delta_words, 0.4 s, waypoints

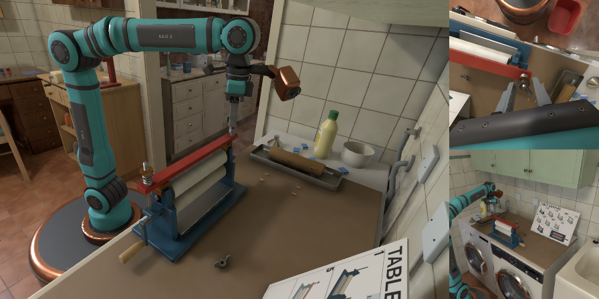R 43 262 648, -1 100 0, 8 0 100, 36. Base. Camera 510, 3 49 87, 100 -7 0

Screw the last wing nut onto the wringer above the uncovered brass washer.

R up 30 near 6 ccw 2 B500500500
